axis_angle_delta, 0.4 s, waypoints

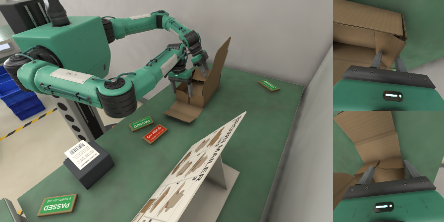R 583 56 847, 14 -4 -99, -93 33 -15, 87. L 679 267 853, 49 -14 -86, 25 97 -1, 37. Base. Camera 741 -627 1339, -26 71 -66, 95 29 -7

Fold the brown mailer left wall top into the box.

right position: 0.3 0.0 0.1; rotation: 0.28 0.94 -0.18 0.5; gripper: 8.6
left position: -0.2 -0.3 0.6; rotation: 0.97 0.14 0.20 1.9; gripper: 5.2
